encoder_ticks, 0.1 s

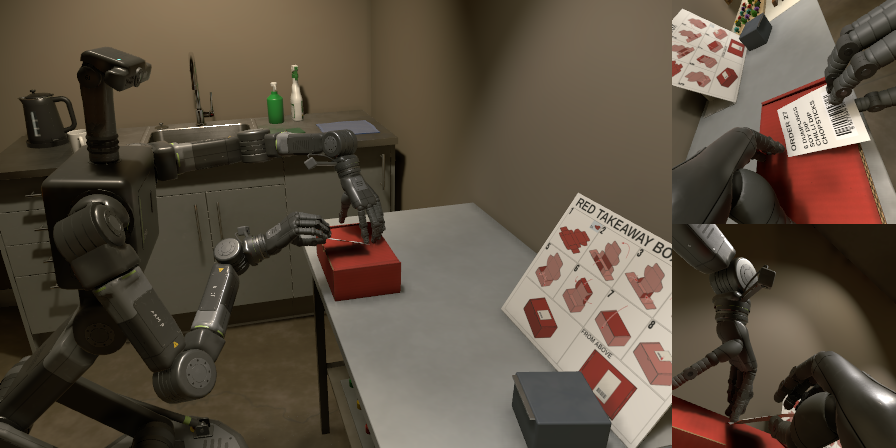R joints 30 16 -59 122 -64 -67 74, 491 -18 984, 93 9 -35, 36 -11 93, 15, tips 15 31 124, 21 60 125, 4 60 125, -13 61 121, -28 63 109. L joints 94 25 -80 73 94 -70 -16, 581 62 954, -6 11 -99, -46 88 12, 96, tips 15 12 123, 20 -102 125, 4 -110 124, -13 -106 121, -28 -104 102. Torso joints 240. Base. Camera 383 -1201 1530, 11 91 -40, 99 -13 -3
2384,2233,1379,3438,1325,1287,2895,15,15,31,124,21,60,125,4,60,125,-13,61,121,-28,63,109,3118,2336,1142,2879,3119,1248,1869,96,15,12,123,20,-102,125,4,-110,124,-13,-106,121,-28,-104,102,240,0,0,2048

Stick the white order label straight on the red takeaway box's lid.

2402,2310,1437,3546,1511,1283,2791,20,15,29,124,21,64,126,4,64,125,-13,65,121,-28,66,109,3128,2343,1143,2905,3118,1232,1895,96,15,13,123,21,-107,123,3,-108,126,-13,-106,122,-29,-105,102,240,0,0,2048
